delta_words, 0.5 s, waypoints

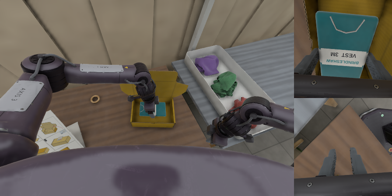R 307 618 132, 0 100 -1, -34 -1 -94, 26. L 32 635 296, 19 98 0, 2 0 100, 88. Base. Head 0 60. Camera 1538, 0 87 50, 100 0 0

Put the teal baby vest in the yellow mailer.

R right 0 open 1 L right 1 down 44 away 4 tipaway 0 close 2 B500500500
